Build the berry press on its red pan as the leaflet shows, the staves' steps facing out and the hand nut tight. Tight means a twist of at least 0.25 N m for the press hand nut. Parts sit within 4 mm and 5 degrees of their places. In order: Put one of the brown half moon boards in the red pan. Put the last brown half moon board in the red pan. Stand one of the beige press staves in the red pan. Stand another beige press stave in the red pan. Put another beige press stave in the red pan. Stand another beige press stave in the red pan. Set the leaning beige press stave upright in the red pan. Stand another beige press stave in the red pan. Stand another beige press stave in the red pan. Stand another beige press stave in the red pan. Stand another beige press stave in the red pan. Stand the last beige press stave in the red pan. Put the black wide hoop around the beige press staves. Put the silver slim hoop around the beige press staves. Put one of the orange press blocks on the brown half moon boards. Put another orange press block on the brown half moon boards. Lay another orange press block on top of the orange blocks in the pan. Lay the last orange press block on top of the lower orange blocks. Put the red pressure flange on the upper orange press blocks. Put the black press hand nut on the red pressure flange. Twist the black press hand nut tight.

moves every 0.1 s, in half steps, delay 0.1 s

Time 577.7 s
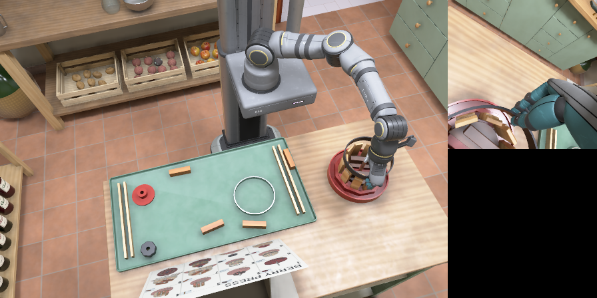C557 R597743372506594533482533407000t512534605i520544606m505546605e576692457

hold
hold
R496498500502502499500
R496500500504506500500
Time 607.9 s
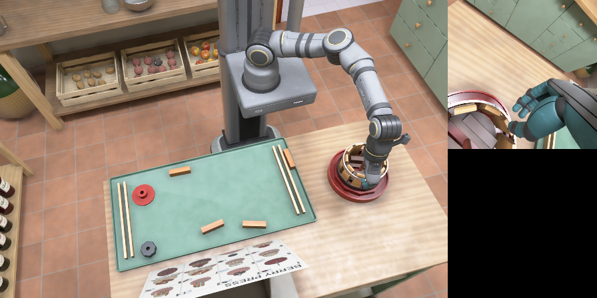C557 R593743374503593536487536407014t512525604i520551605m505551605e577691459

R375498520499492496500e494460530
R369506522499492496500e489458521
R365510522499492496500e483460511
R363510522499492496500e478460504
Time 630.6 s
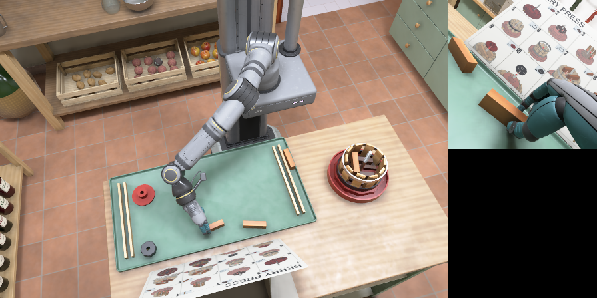C557 R470774347524595478534471411009t513524604i513554606m506537562e501703424

Rt500506498i501493497m500500498
Rt501512497i502489496m500500497
R500498500t501514496i502489496
R500490500m500500497
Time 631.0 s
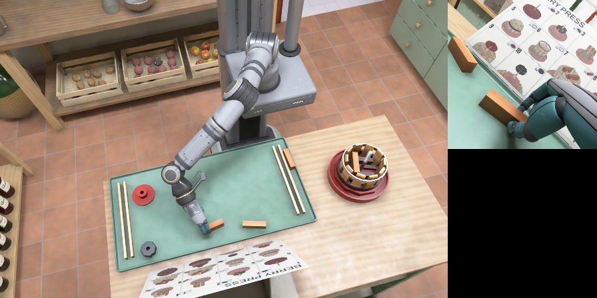C557 R470774347524595478534471411007t513525604i513551605m506537561e501703424

R500478500i502489496
R500464500m500500497
R501454502
R501454502
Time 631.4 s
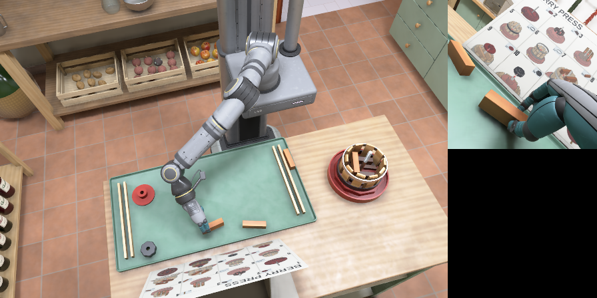C557 R470771347524595478534471411006t513525604i514551605m506537558e501702424

R502460499m500500498e511482500
R502472499
hold
Rt502513496m500500498
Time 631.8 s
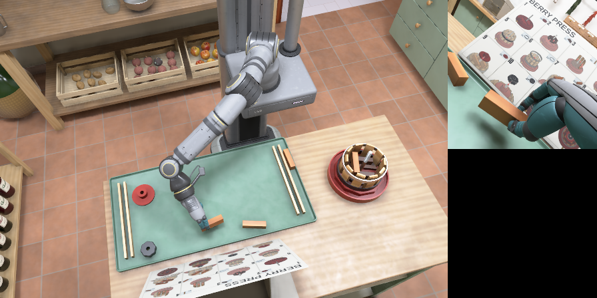C557 R470764347524595478534471411006t512525604i514551605m506537555e503698425

hold
R500500500
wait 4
R498500501
hold
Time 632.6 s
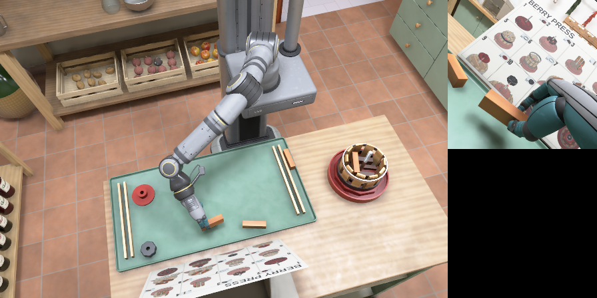C557 R470764347524595478534471411006t513526604i514551605m506537553e503698425

hold
hold
R512486504
R529472508500498500500
R560456516500494500500
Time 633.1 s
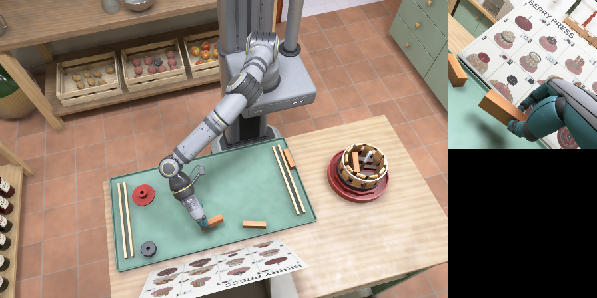C557 R470764347524595478534471411006t513526604i514551605m506537553e503698425

R586450523501492502500
R610448531503490501500e584422519
R622450535502488499500e590422528
R630452538502486499500e586426535
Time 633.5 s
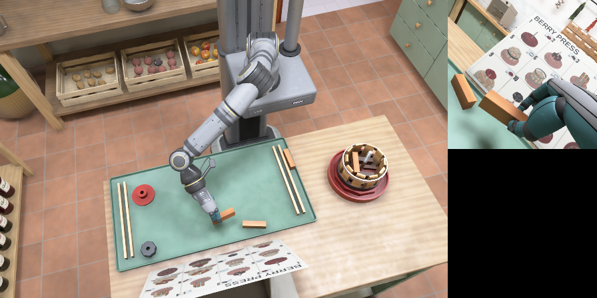C557 R482756350524595479537471412006t513526604i514551605m506537553e513687426

R632452537502484499500e579428545
R633454539504482499500e573432551
R633454539504482500500e565438557
R633454539504480500500e557442560
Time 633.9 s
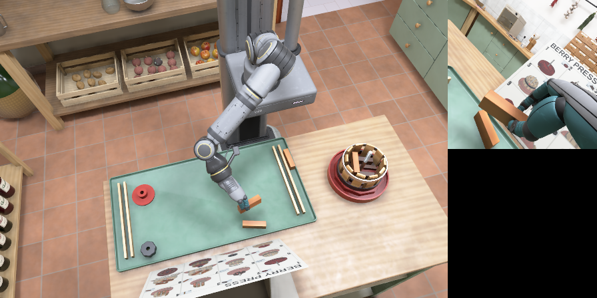C557 R503749356526595482544472415006t513526604i514551605m506537553e527675433

R632454537504478500500e550448562
R632452537504476499500e541452562
R632454537504474499500t503513496i501489497m500501499e534458562
R630454538504472500500
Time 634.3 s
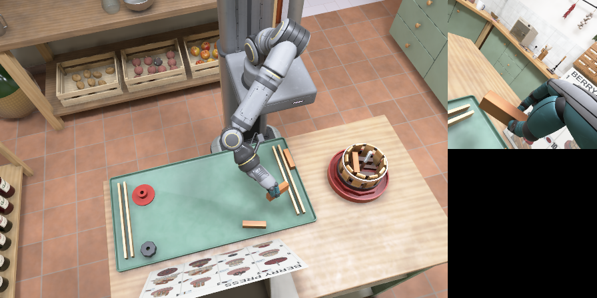C557 R525741363527595487554473420006t513526604i514551605m506537553e536666443

R630454538504470500500
R632454537504468500500
R631452535504466500500
R631452535504464500500e518486536
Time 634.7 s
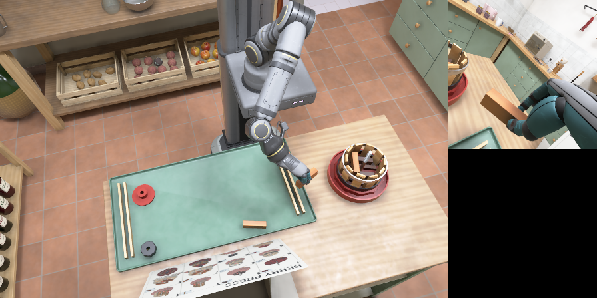C557 R547734369528596493566475429006t514526604i513552605m506538552e540660453

R631452535504462500500e521492528
R632454537505460502500e525498520
R631454535505460502500t500512496i502488496e525504514
R631454535505458502500e528510506
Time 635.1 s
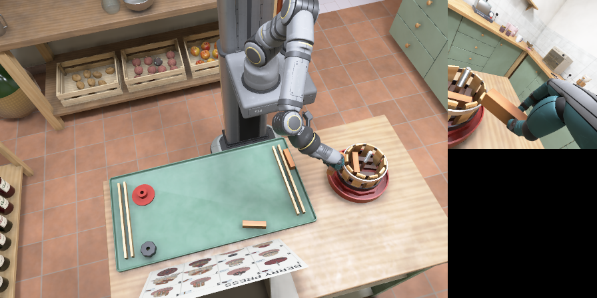C557 R568726375528596501580478444006t515526604i513552605m506538552e543658458

R631460535505456502500e533518496
R627478535505456502500e538526488
R621504535505458502500e543534479
R599540529503466501500
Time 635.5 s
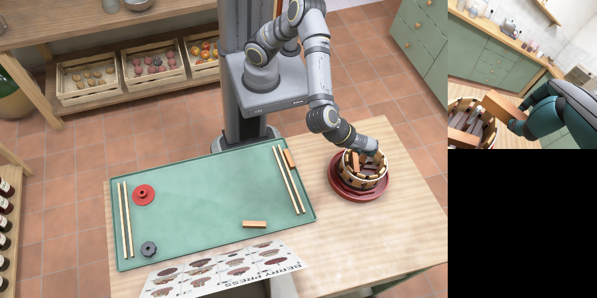C557 R590720382524596510591481464006t514526604i513552605m506538552e548660458

R572572522503474501500
R543592511500484500500
R522598507
R507586502499496498500
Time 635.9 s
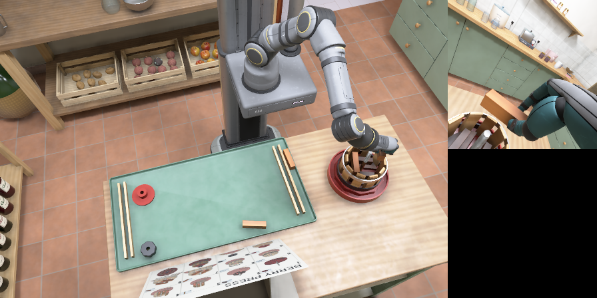C557 R604729386521596516596483480006t514526604i513552605m506538552e555666454

R503568501
R499542498
hold
R497506499
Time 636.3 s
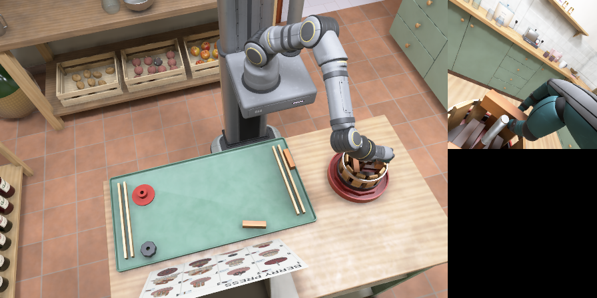C557 R605741386521596516597482482006t514526604i513552605m506538552e557670451

Rt499511497
hold
hold
hold
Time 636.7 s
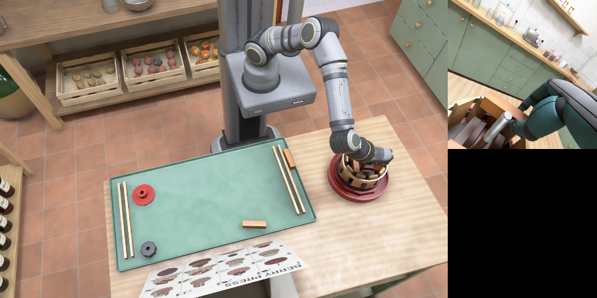C557 R605742386521596516597482482006t513526604i513552605m506538552e557671451

hold
R497496499
hold
hold
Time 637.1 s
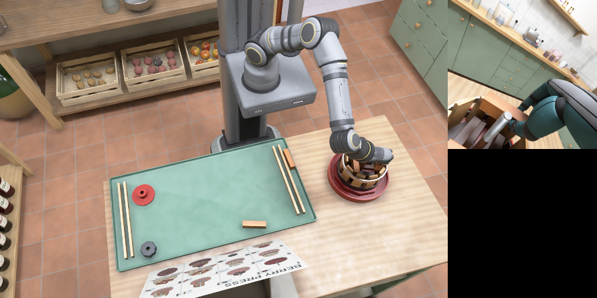C557 R605742386521596516597482482006t512526604i513552605m506538552e557671451

hold
R497498499505500502500
R497500499508500503500t502512496
R497500499510498505500
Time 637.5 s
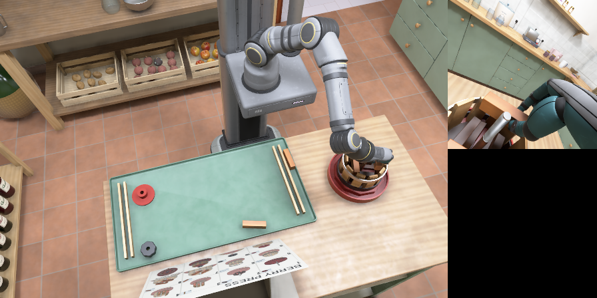C557 R605742386521596517597483482006t512526604i513552605m506538552e557671451

R496500500512498504500
R497498499512498504500
R497500499511498502500
R497510499509498501500
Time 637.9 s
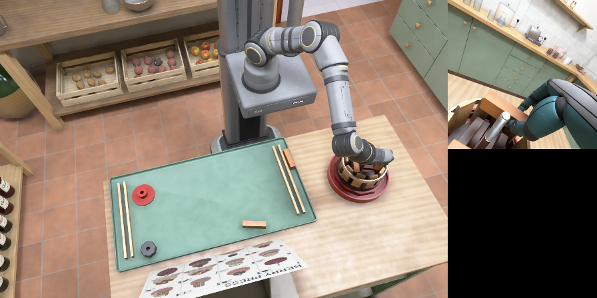C557 R605742386518595523597486481006t513526604i513552605m506538552e557673449

R497524499507500502500e511520489
R498536501504500500500
R498546501
R498548501
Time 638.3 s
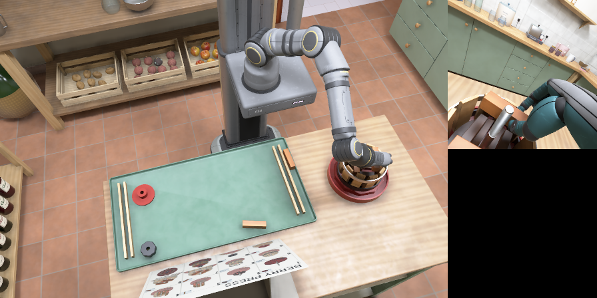C557 R605746386517595527597487481006t513526604i513552605m506538552e558676447

R497548499
R499540498
R499532498
R497518499
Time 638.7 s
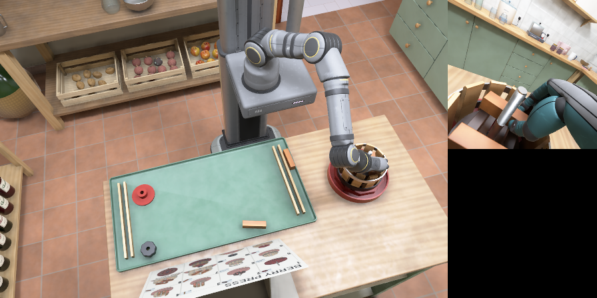C557 R605753386518595527597487481006t513526604i513552605m506538552e559679445

hold
R498516501
hold
hold
R498504501
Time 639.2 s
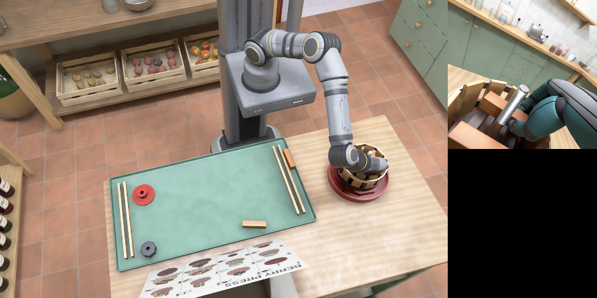C557 R605753386519595526597486482006t513526604i513552605m506538552e559679444

R498490501
R500476500
R500464500
R497454499
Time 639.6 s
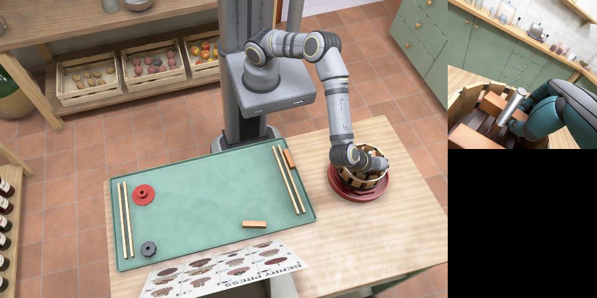C557 R605752386518595527597487481006t513526604i513552605m506538552e559678445

R497454499
R497456499
R498460501e500488511
R498472501
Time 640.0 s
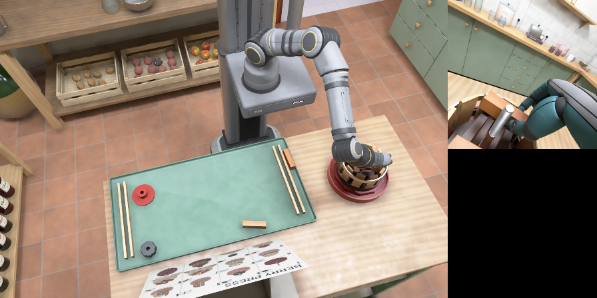C557 R604745386517595527597487481006t513526604i513552605m506538552e558675446

hold
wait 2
R499498498
hold
hold
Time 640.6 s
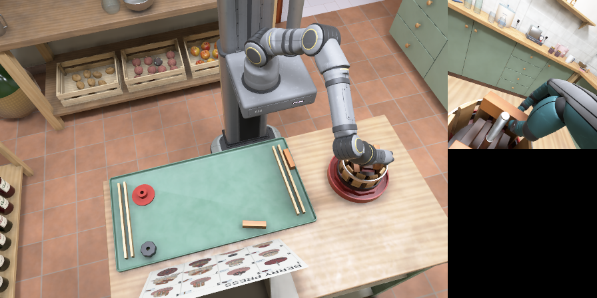C557 R605742386517595527597487481006t513526604i513552605m506538552e558675447

R497502499500498500500
R497506499501496497500
R497520499
R498532501
R498542501
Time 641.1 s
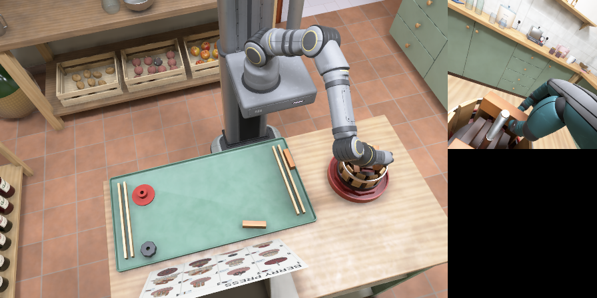C557 R604743386518594528598487483006t513526604i513552605m506538552e558676446

R497546499
R497544499
R499540498
R498534501
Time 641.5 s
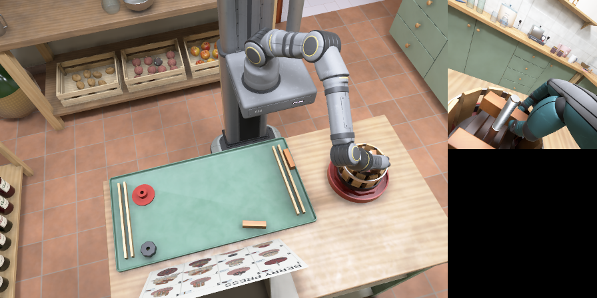C557 R604750386518594528598487483006t513526604i513552605m506538552e559678445

R498526501
hold
hold
hold
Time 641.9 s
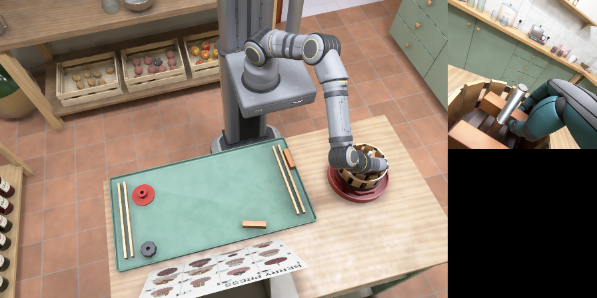C557 R604753386519594527597485483006t513526604i513552605m506538552e559680444

R500504500
R500490500
R500476500
R497464499
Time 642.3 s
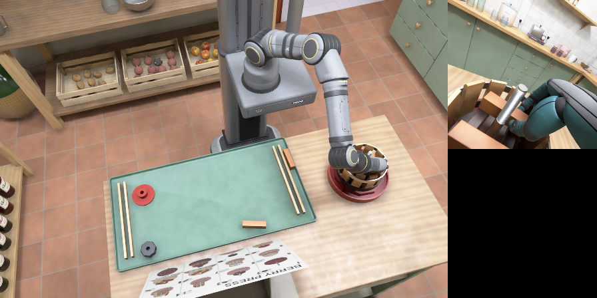C557 R605753386518594528598486483006t513526604i513552605m506538552e559679444

R497454499
R498454501e500486511
R498456501
R498458501500498500500
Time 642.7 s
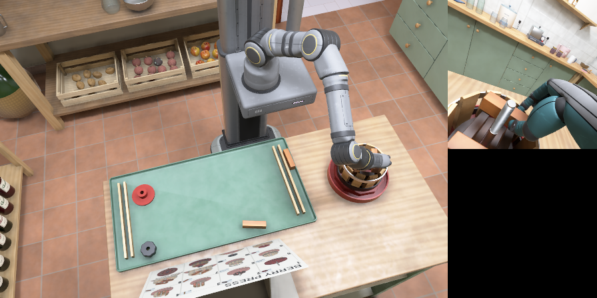C557 R604746386518594528598486483006t513526604i513552605m506538552e558677445

R497470499
hold
hold
hold
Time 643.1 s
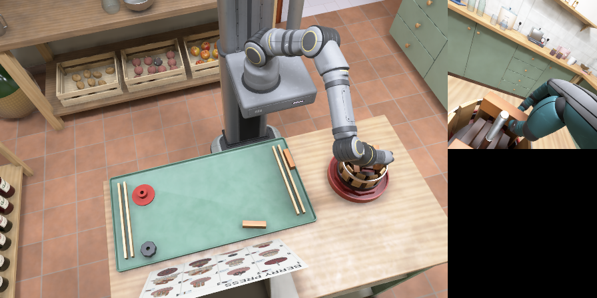C557 R604742386518594528598487484006t513526604i513552605m506538552e558675446

hold
R500514500
R500528500
R500542500
R497548499
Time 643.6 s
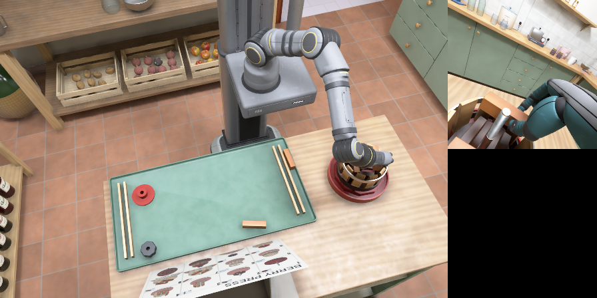C557 R605744386518594528598486484006t513526604i513552605m506538552e558676446

R498548501
R498546501
R498540501500502500500
R498530501
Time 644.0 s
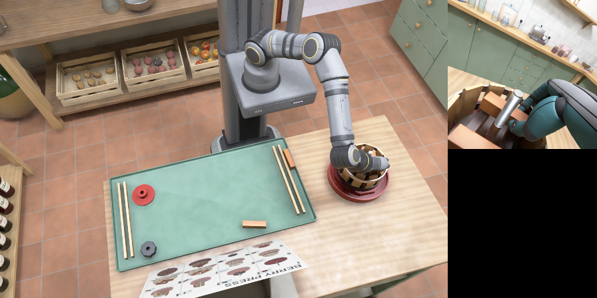C557 R605752386518594528598487484006t513526604i513552605m506538552e559679444

R497518499
hold
hold
hold
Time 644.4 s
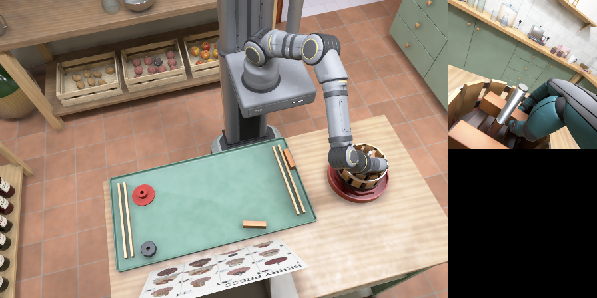C557 R605753386519594527597485483006t513526604i513552605m506538552e559680444

R498504501
R498490501
R498476501
R500464500e502490510
R497454499
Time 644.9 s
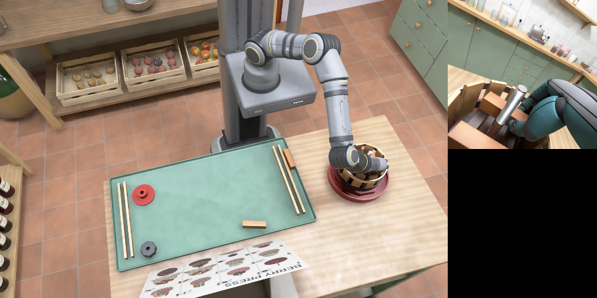C557 R605753386518594528598486483006t513526604i513552605m506538552e558679444

R500454500
R497456499
R497460499
R497472499
